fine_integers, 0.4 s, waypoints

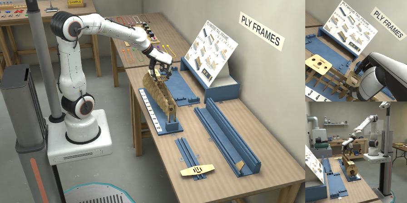R 523 233 225, 2 -2 -100, 100 1 2, 32, tips 22 30 177, 22 103 178, 9 64 89, -15 61 79, -31 59 72. Base. Camera 101 -1164 1051, 21 80 -56, 97 -26 0
52302,23268,22455,21974,22094,19,3174,2166,3043,17658,2168,10282,17819,906,6412,8910,-1473,6131,7941,-3133,5937,7235,0,0,0

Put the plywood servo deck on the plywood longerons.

52185,26401,19582,21995,22201,109,1650,2269,4011,17544,2270,9299,17675,908,6414,8901,-1509,6182,7903,-3064,5928,7234,2,7,0
